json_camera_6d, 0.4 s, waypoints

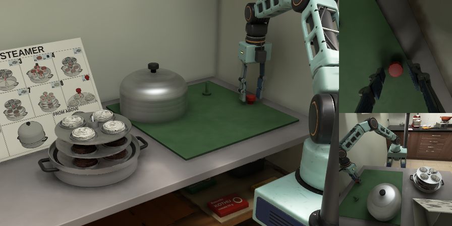R 283 -67 1652, -1 92 40, 94 -14 33, 52. Base. Camera 636, 0 -92 -40
{"arm": {"position": [0.283, -0.067, 1.652], "rotation": [-0.354, -0.375, 0.857, 0.935, -0.135, 0.327], "gripper": 0.052}, "base": [0.000, 0.000, 0.000]}

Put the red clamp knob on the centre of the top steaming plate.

{"arm": {"position": [0.283, -0.066, 1.652], "rotation": [-0.354, -0.376, 0.857, 0.935, -0.135, 0.327], "gripper": 0.025}, "base": [0.000, 0.000, 0.000]}
